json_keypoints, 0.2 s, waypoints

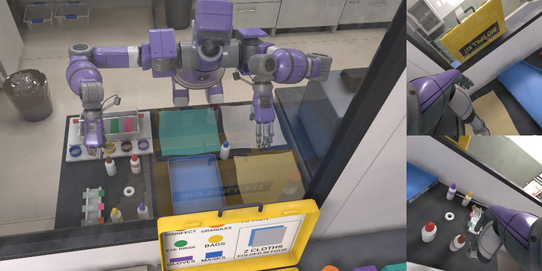R 468 -440 130, -6 6 -100, 98 -18 -6, 8, tips 18 31 106, 18 64 107, 6 44 74, -10 41 66. L 546 88 262, 0 0 -100, -100 0 0, 96, tips 15 12 123, 21 -106 124, 4 -106 125, -13 -107 122. Base. Camera 1295 -255 1169, -63 14 -76, 16 99 5
{"right": {"points": [474.7, -446.3, 249.4, 454.4, -437.1, 130.6, 481.7, -442.2, 128.8], "thumb": [17.7, 30.8, 106.3], "index": [17.8, 63.6, 107.4], "middle": [6.4, 43.6, 73.9], "ring": [-9.9, 40.5, 66.5]}, "left": {"points": [546.1, 88.3, 382.2, 488.2, 88.4, 262.2, 604.2, 88.5, 262.3], "thumb": [15.1, 12.0, 123.1], "index": [21.1, -105.7, 124.2], "middle": [4.0, -106.2, 125.3], "ring": [-12.5, -106.9, 121.6]}, "base": [0.0, 0.0, 0.000]}

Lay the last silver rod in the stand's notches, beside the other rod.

{"right": {"points": [514.1, -448.5, 250.5, 498.2, -439.5, 131.1, 525.2, -445.2, 130.3], "thumb": [17.7, 31.1, 107.0], "index": [17.8, 63.6, 107.3], "middle": [6.4, 43.5, 74.6], "ring": [-9.9, 40.6, 66.6]}, "left": {"points": [546.1, 88.4, 382.2, 488.1, 88.4, 262.3, 604.1, 88.5, 262.2]}}
